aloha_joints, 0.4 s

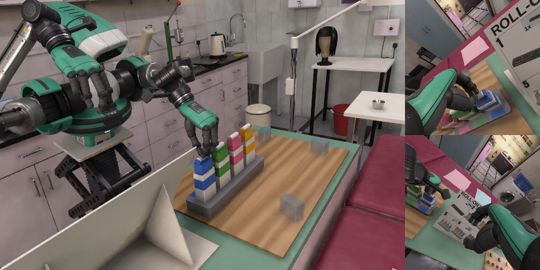R joints 113 57 -51 99 77 -107 35, 522 -281 359, 1 0 -100, 100 -1 1, 38, tips 15 20 125, 24 73 125, 6 73 126, -10 41 66, -21 39 59. L joints 114 0 -86 58 64 -79 61, 662 -91 184, 2 -2 -100, -100 -1 -2, 0, tips 15 -41 123, 23 -54 125, 6 -55 125, -10 -40 62, -22 -39 56. Torso joints 160. Base. Camera 1114 -637 546, -58 71 -40, 79 60 -9
[1.988, -0.007, -1.499, 1.015, 1.117, -1.374, 1.067, 0.00, 0.015, -0.041, 0.123, 0.023, -0.054, 0.125, 0.006, -0.055, 0.125, -0.010, -0.040, 0.062, -0.022, -0.039, 0.056, 1.968, 0.992, -0.886, 1.732, 1.336, -1.865, 0.618, 0.40, 0.015, 0.020, 0.125, 0.024, 0.073, 0.125, 0.006, 0.073, 0.126, -0.010, 0.041, 0.066, -0.021, 0.039, 0.059, 0.160, 0.000, 0.000, 0.000]

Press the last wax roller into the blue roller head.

[1.985, -0.005, -1.499, 1.019, 1.116, -1.371, 1.066, 0.31, 0.015, -0.024, 0.124, 0.024, -0.068, 0.125, 0.006, -0.068, 0.125, -0.010, -0.040, 0.065, -0.021, -0.039, 0.059, 1.968, 0.992, -0.885, 1.732, 1.336, -1.865, 0.619, 0.39, 0.015, 0.021, 0.125, 0.023, 0.073, 0.125, 0.006, 0.073, 0.126, -0.010, 0.041, 0.066, -0.021, 0.039, 0.060, 0.160, 0.000, 0.000, 0.000]
